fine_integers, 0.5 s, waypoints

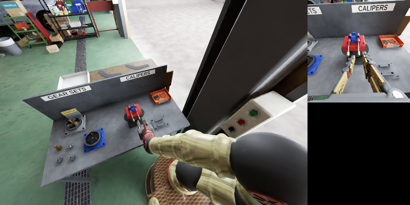R 420 139 236, 83 5 -56, 7 -100 0, 26. Camera 44 168 931, 59 -20 -79, -32 -95 0
41988,13868,23595,-27506,-924,-14563,2598

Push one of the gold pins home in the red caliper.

45567,14268,20993,-27506,-924,-14562,2600
